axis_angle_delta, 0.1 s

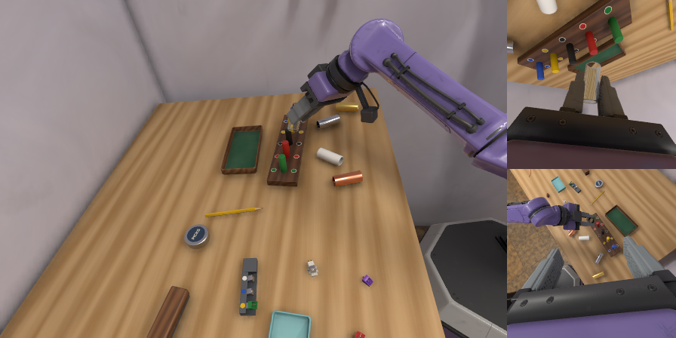R 513 -253 416, 40 55 -73, 79 -61 -2, 94. L 627 -73 137, 61 -32 -73, 72 60 34, 24. Camera 681 490 512, 9 -73 -67, -99 3 -17

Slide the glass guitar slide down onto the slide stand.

right position: 0.0 0.0 0.0
left position: 1.3 0.1 -0.4; rotation: -0.61 0.64 0.47 11.7; gripper: 1.6
